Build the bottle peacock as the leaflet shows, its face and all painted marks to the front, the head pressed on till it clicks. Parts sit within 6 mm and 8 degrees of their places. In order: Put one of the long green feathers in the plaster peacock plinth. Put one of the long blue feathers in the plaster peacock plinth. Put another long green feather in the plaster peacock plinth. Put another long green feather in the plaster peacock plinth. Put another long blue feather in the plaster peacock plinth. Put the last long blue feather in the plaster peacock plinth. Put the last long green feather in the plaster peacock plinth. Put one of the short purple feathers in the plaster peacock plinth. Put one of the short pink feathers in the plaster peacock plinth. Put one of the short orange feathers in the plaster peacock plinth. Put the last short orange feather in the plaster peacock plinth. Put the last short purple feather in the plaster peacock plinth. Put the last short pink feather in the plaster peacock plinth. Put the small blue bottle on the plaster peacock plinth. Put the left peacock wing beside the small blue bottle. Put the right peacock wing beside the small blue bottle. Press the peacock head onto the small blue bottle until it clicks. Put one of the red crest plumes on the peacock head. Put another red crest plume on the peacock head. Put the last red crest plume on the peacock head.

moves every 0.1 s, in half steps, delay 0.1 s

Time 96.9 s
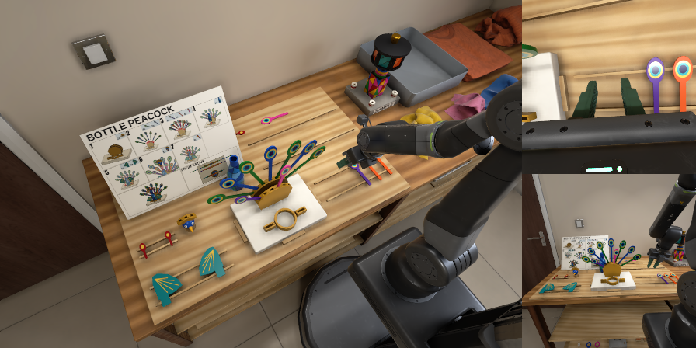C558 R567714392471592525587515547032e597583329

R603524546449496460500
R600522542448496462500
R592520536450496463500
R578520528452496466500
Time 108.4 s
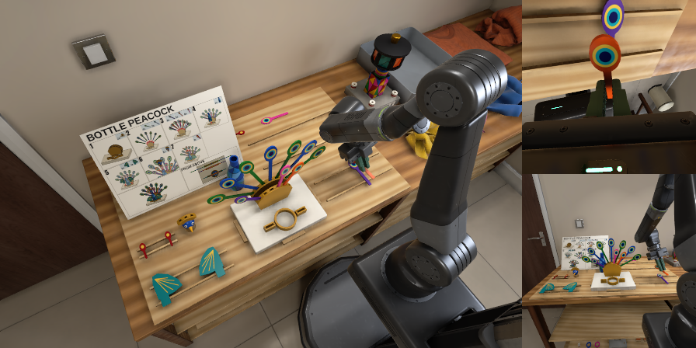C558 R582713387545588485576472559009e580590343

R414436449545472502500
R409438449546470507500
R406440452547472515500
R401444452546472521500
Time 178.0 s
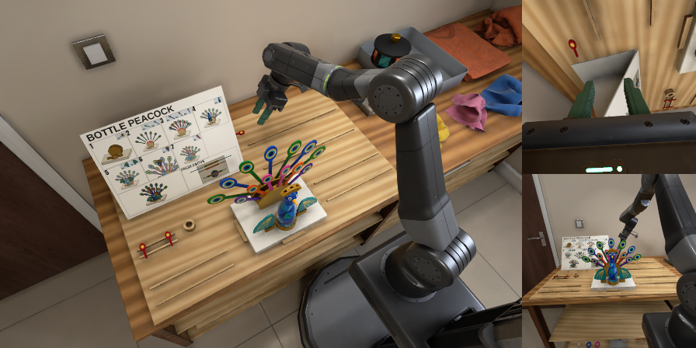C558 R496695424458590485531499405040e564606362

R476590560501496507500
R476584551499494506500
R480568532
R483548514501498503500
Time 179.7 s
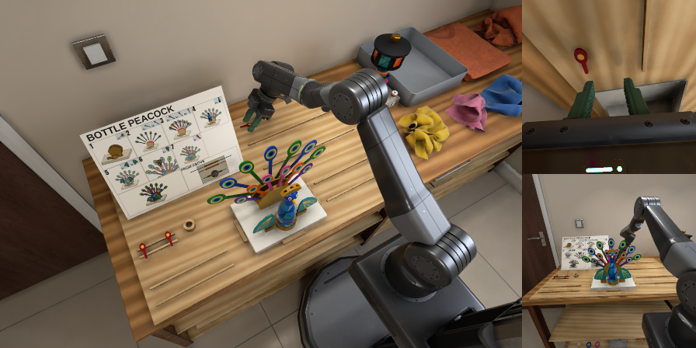C558 R487725441454587482536500407040e554628379

R518498538
R520498543500498500500
R519500540
R513498530
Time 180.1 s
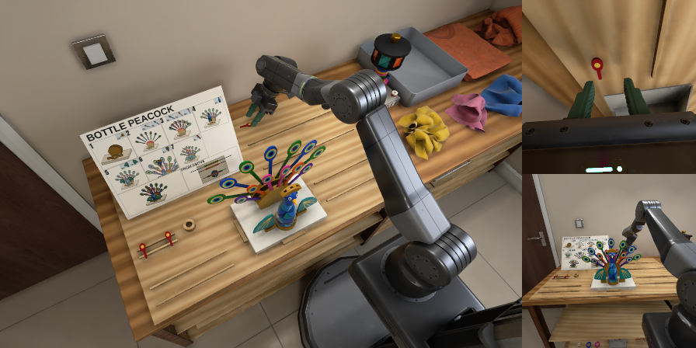C558 R490725449454587481537500407040e555632384

R507498513
hold
R503498499
hold
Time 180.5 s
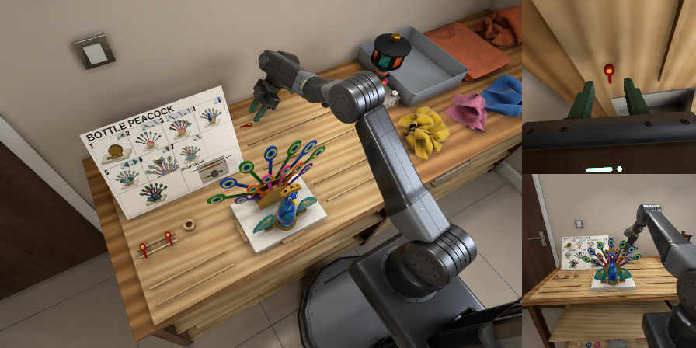C558 R492725453454587481537500407040e556635386

R499502497500500500489
R490518492500502500500
R483534490502504501500
R478540490
R481532489
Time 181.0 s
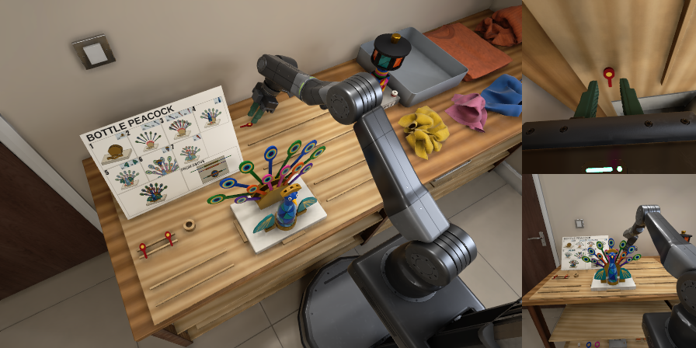C558 R490729452453587482536500407029e554637386

R490518494
hold
hold
R503498499500502500484
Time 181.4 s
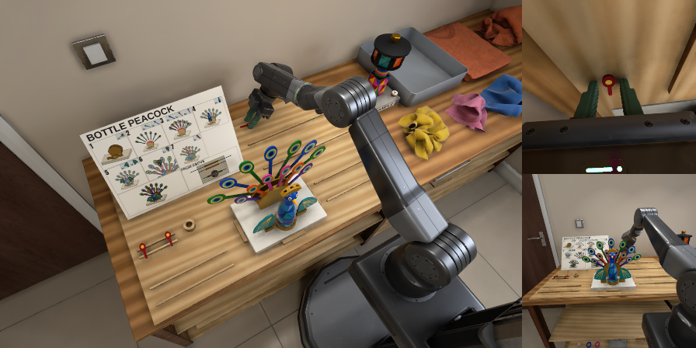C558 R487734451453587483535500406029e552639387

hold
hold
hold
hold
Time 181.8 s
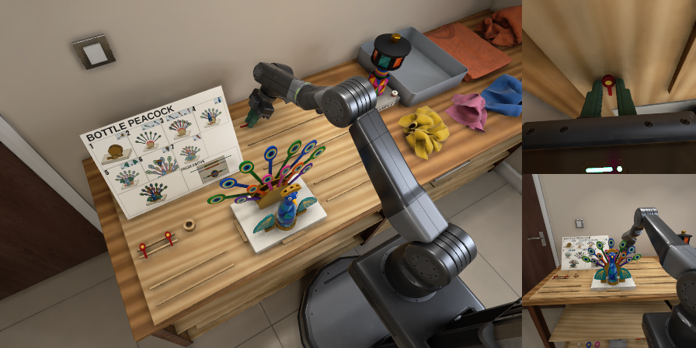C558 R488734451453587483535500406017e552639387

hold
R501494498500498500496
R501478494502496497500
R506460485507494492500
R513440459515484481500
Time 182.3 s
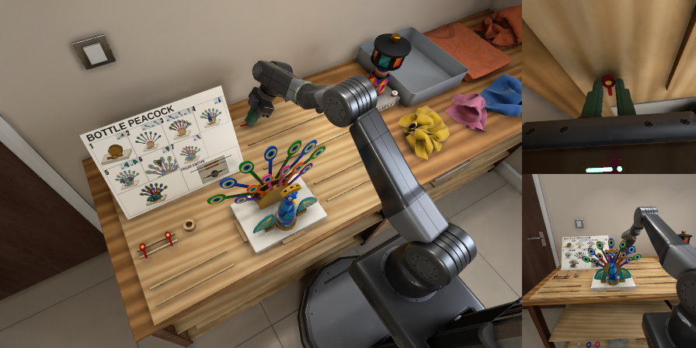C558 R488731450455588483536501407017e552638386

R520424436522472469500
R521414425528468463500
R522412420530466462500
R520410419530464462500
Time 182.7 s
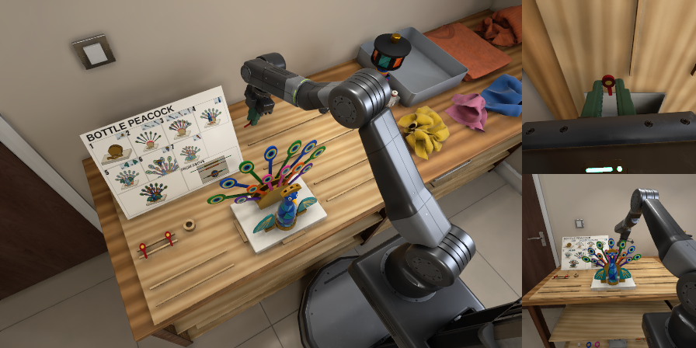C558 R492714437478597493555507417017e551622372

R517410420531464465500
R514410421532464467500
R513408420534464468500
R511410419533464470500
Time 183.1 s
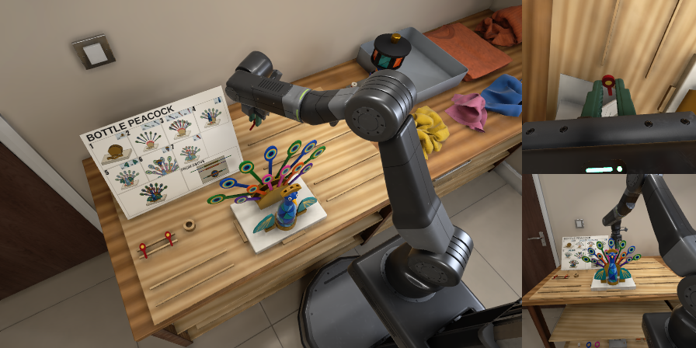C558 R495695419503599515578508437017e553606351

R509412418533462473500
R507414417535462474500
R505416413534462476500
R505422409533460477500
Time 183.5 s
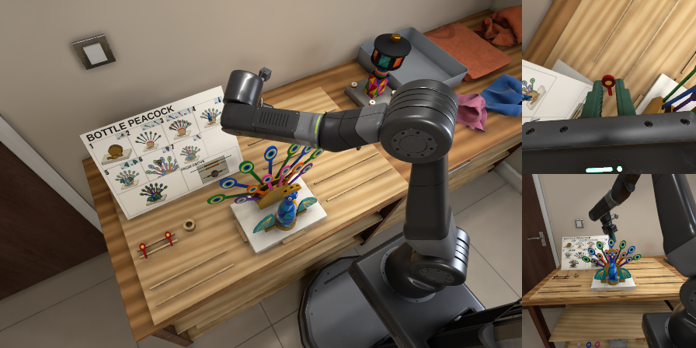C558 R496675401514589544593503464017e560594331

R507426405535460478500
R507432401534458480500
R507442396533456482500
R512456392531454481500
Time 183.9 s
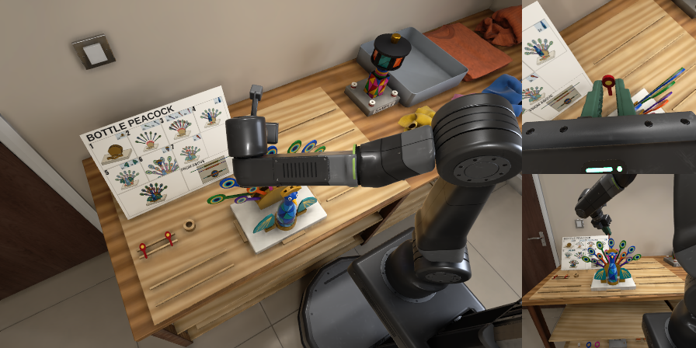C558 R497660379508572569600493495017e572587316

R516472390530454480500
R520494390529454477500
R527516394528454474500
R538542411526458471500
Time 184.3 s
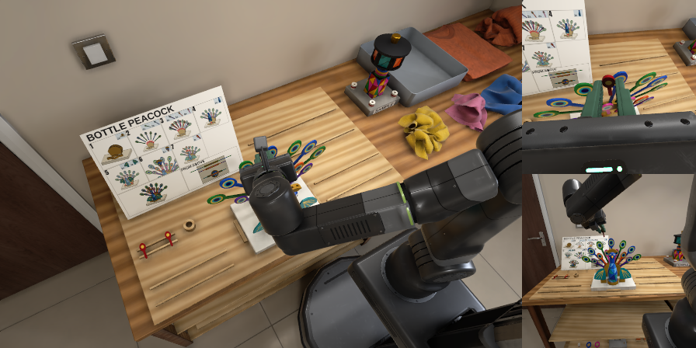C558 R501655354490553584593474527017e586583307

R546560434521466466500
R542560466515478469500
R532548492510490478500
R518528505504498489500
